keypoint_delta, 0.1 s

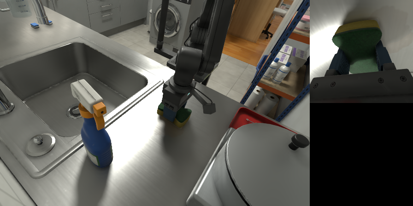R 103 394 371, 0 100 0, -60 0 -80, 49. Camera 1326, 7 70 71, 99 -10 0

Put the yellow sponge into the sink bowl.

R488479508499500498504500505
